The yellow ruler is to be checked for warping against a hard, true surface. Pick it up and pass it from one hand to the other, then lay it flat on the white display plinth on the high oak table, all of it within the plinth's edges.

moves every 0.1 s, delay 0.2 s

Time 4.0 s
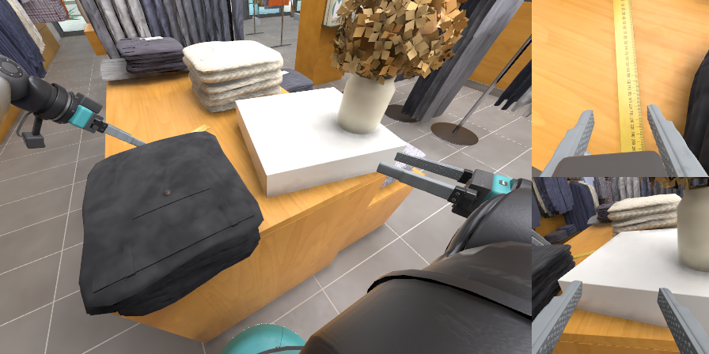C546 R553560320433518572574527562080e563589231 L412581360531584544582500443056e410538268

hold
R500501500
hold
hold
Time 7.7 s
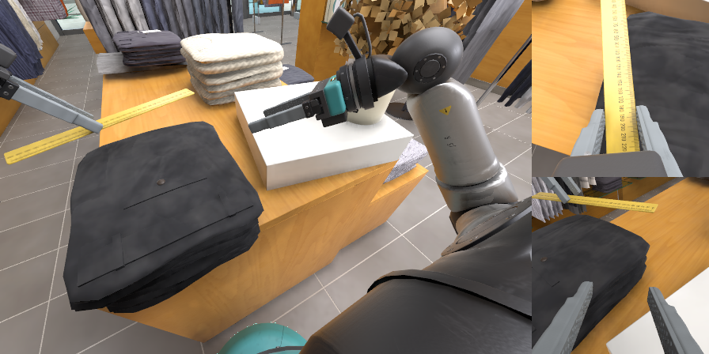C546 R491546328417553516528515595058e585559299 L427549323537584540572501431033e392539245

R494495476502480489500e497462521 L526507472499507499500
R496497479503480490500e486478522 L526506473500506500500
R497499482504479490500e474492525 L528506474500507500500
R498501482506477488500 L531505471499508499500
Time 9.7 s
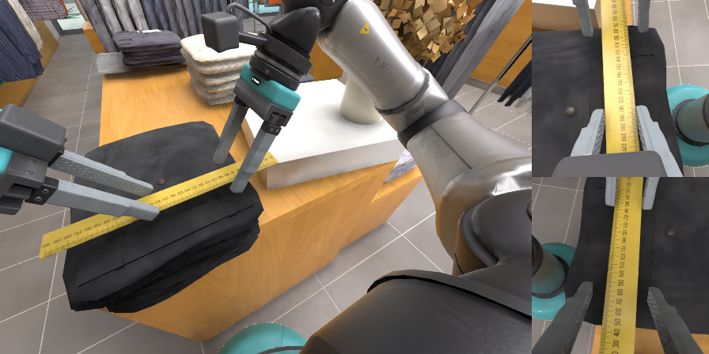C546 R482554304454584473450500586058e563545321 L460554291547584527551500414033e390544239

R500500500500500500460
R500500500500500500460
R500500500500500500460
R500500500500500500460
R500500500500500500462
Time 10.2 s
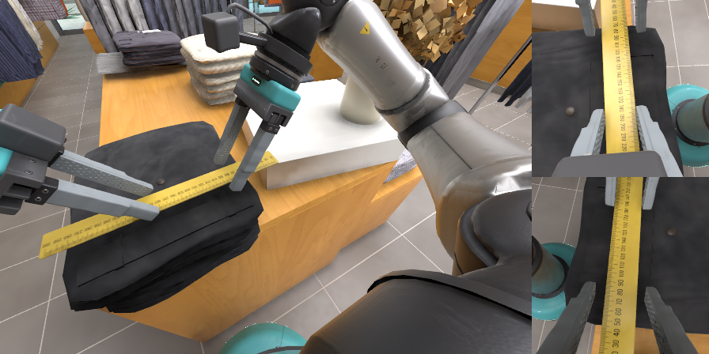C546 R482554304454584473450500586043e563545321 L460554291547584527551500414033e390544239

L500500500501500500500
hold
hold
L500500501500500500529
hold
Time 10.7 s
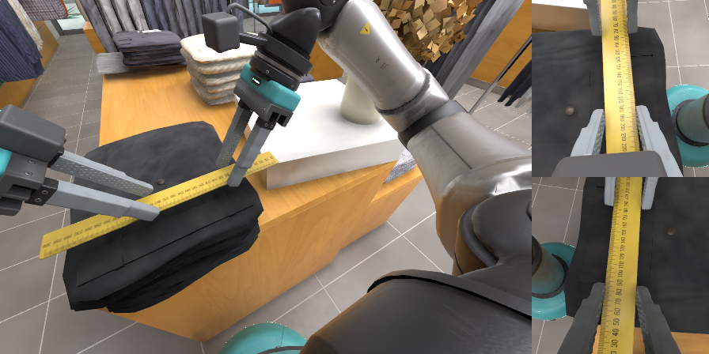C546 R482554305454585474450499587033e563545321 L460554291547584528550500414033e390544239

hold
hold
hold
hold
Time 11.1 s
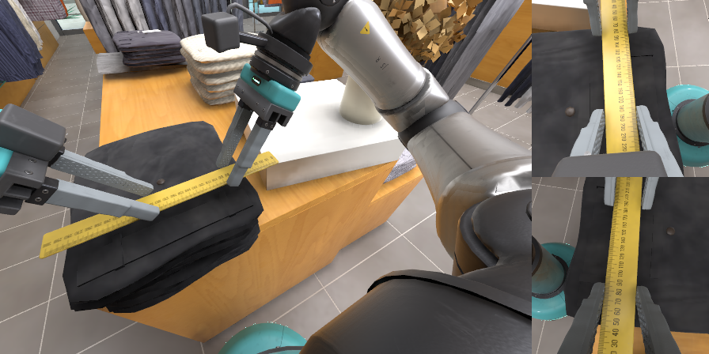C546 R482554304454585473450500587033e563545321 L460554291547584527550500414042e390544239

hold
hold
L497494498
L492485495
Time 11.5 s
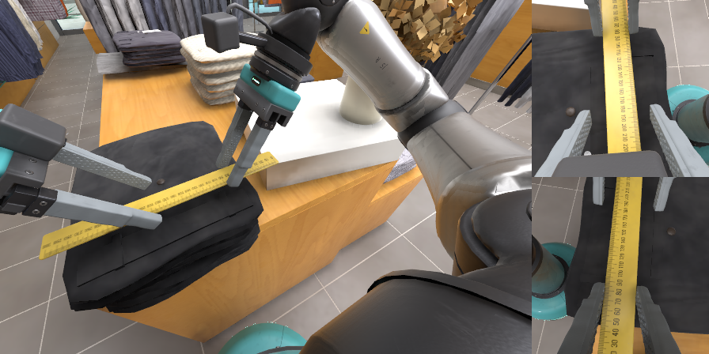C546 R482554304454585473450500586033e563545321 L460554291547584528550500414062e390544239

R501500503500504500500 L486475492
R503499507500509500500 L481466489
R507497513500516500500 L482466488
R512495520500522500500 L486474491
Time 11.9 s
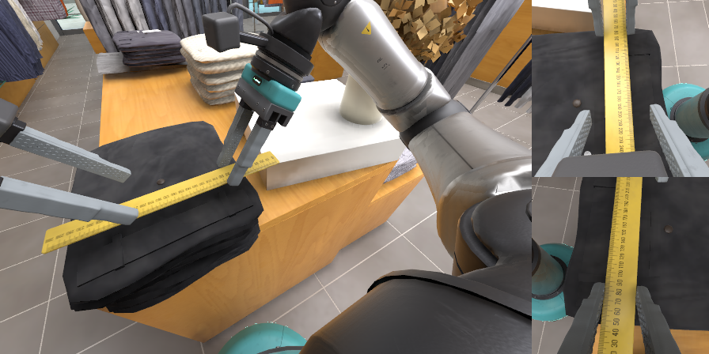C546 R483554307451585478458500591033e565544321 L453542287547584528551500414062e388538237

R518494527500525500500 L492484495
R523495533500526500500 L497494498
R524497537500526500500
R523499536500526499500
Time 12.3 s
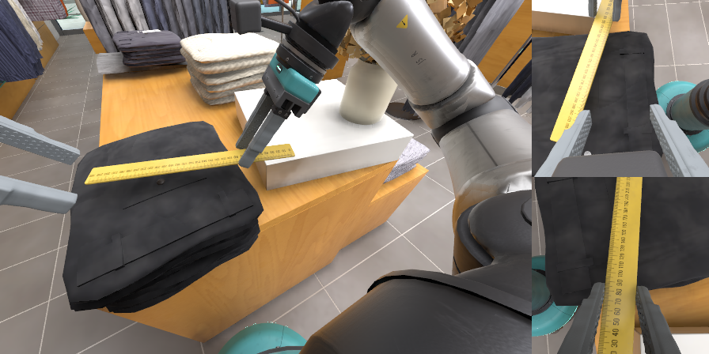C546 R490552317447585495491500600033e577539315 L450536285547584528550500414062e387534236

R520502533500526499500
R517504530500526500500 L500500500
R515505528501526500500
R514506526501526500500
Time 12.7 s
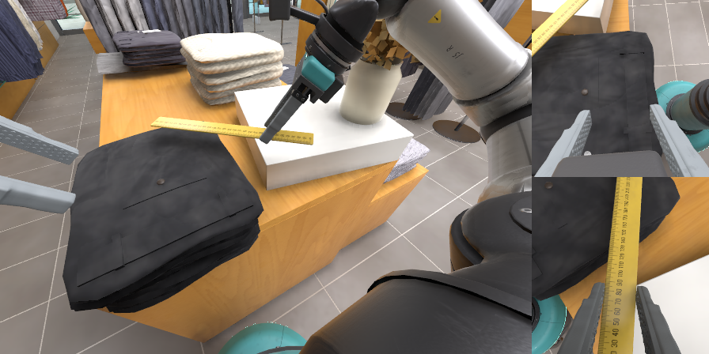C546 R500553334451585518535500594033e586535308 L450536285547584527550500414062e387534236

R514506526500526500500
R515506526500526500500
R516507526500526500500
R517508526500526500500
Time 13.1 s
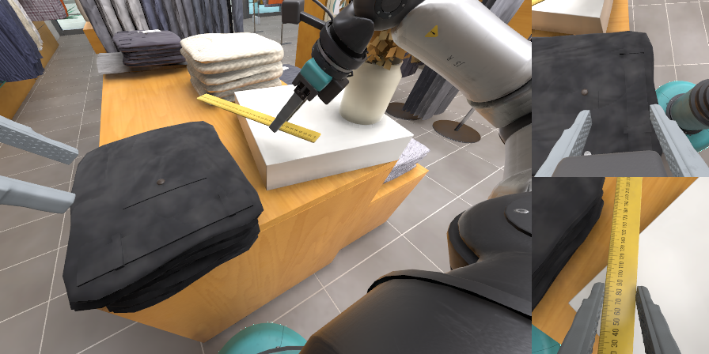C546 R506556345462585536568500573033e587534307 L450536285547584527550500414062e387534236

R518508524500522499500
R516507520500516499500
R512505514500511500500
hold
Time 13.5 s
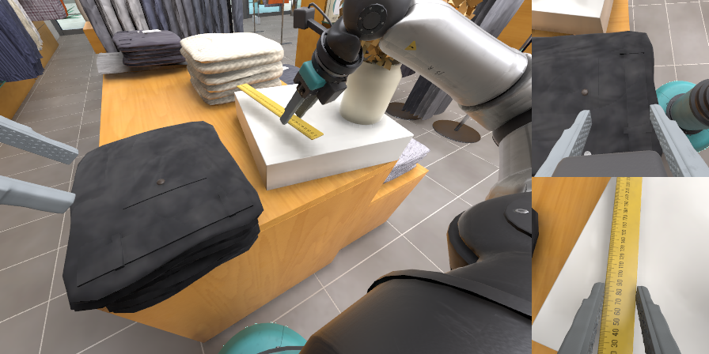C546 R513559354474586544586500551033e586535308 L450536285547584527550500414062e387534236

R501500501
hold
hold
R499507503
R498514507
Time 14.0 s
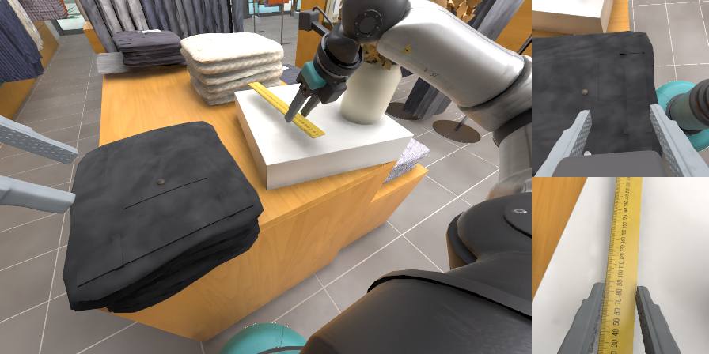C546 R514559356475586546588500547033e587535308 L450536285547584527550500414062e387534236

R499517507
R499516504500499500500
R500513503
R500510501
